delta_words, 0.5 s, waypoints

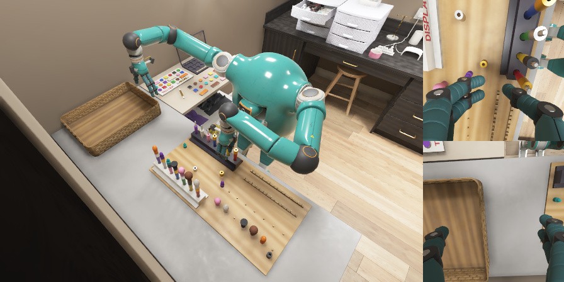R -348 690 942, 0 100 0, 74 0 -67, 126, tips 0 -75 146, 12 74 147, -12 74 147. L 50 797 604, 0 100 -2, 63 2 77, 24, tips 0 21 145, 12 -20 146, -12 -20 147. Base. Camera 955, -2 76 64, 100 2 0

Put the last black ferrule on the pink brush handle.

R right 0 tipaway 0i500500500m500500500 L right 72 down 38 near 183 ccw 1 close 1t500500500i500500500m500499500 B500500500
